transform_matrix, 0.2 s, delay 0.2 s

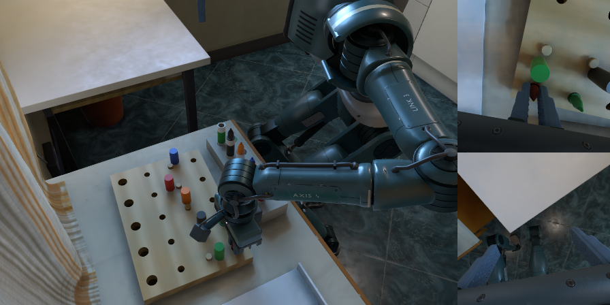R 372 -187 222, 0 0 -100, 0 -100 0, 110. L 325 475 40, 0 0 -100, 36 -93 0, 13. Base. Camera 375 849 727, -6 -67 -74, -100 7 1
right matrix: 1.000 0.000 0.000 0.372 0.000 -1.000 0.000 -0.187 0.000 0.000 -1.000 0.222; gripper: 0.110
left matrix: 0.933 0.359 0.000 0.325 0.359 -0.933 -0.003 0.475 -0.001 0.002 -1.000 0.040; gripper: 0.013
base: 0.000 0.000 0.000

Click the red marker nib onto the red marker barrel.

left matrix: 0.933 0.359 -0.001 0.325 0.359 -0.933 -0.003 0.475 -0.002 0.002 -1.000 0.053; gripper: 0.007
